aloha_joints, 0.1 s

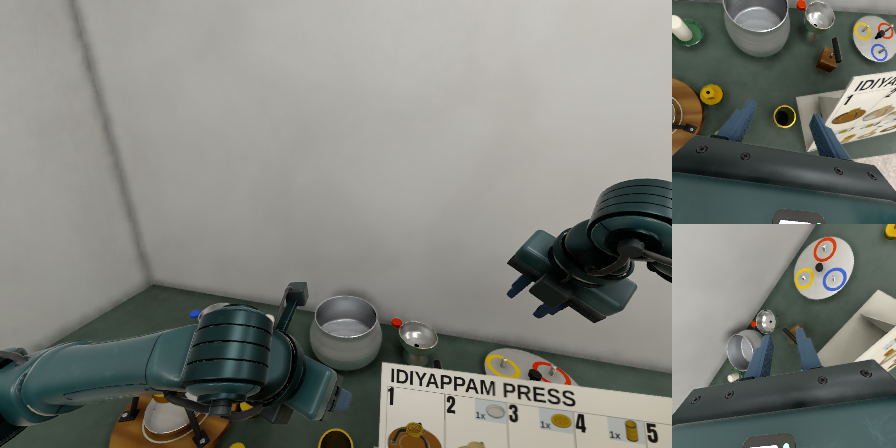R joints 79 66 -52 123 -110 100 101, 465 -310 335, 55 -11 -83, -69 -61 -38, 32. L joints 74 30 -70 133 -125 93 63, 396 23 242, 50 -30 -81, -51 -86 0, 76. Torso joints 393. Base. Camera 123 -1 584, 94 -1 -33, -1 -100 0
[1.290, 0.530, -1.213, 2.314, -2.185, 1.622, 1.092, 0.70, 1.376, 1.148, -0.905, 2.139, -1.925, 1.750, 1.768, 0.29, 0.393, 0.000, 0.000, 0.000]

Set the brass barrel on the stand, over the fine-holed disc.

[1.289, 0.534, -1.212, 2.315, -2.184, 1.620, 1.090, 0.70, 1.377, 1.145, -0.906, 2.139, -1.927, 1.753, 1.770, 0.29, 0.393, 0.001, -0.011, 0.000]
